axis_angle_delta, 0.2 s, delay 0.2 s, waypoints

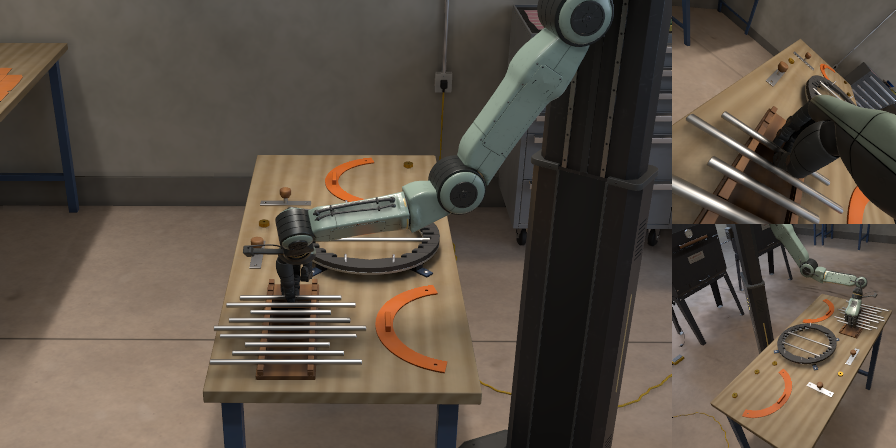R 397 -463 32, 0 0 -100, -80 -60 0, 6, tips 19 42 148, 31 66 151, 8 67 150, -13 49 73. Base. Camera 1795 725 1140, -71 -54 -45, -60 80 0

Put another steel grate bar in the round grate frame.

position: -0.8 -0.6 4.0; rotation: -0.22 0.00 -0.98 0.2; gripper: 0.0; thumb: 0.3 2.3 -0.9; index: -0.4 -1.4 -0.6; middle: -0.1 -1.0 -0.6; ring: 0.0 0.1 -0.4
base: 0.0 0.0 0.0
